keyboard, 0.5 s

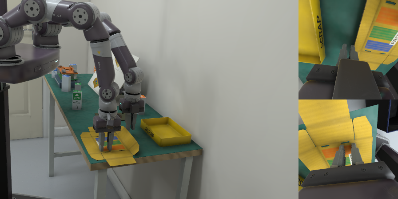R -112 553 1070, -1 100 0, -92 -1 -40, 21. L -28 524 1220, 2 100 0, -92 2 -40, 11. Base. Camera 1367, 3 31 95, 99 -10 0

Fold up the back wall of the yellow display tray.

L> a4 r3 s1 z2
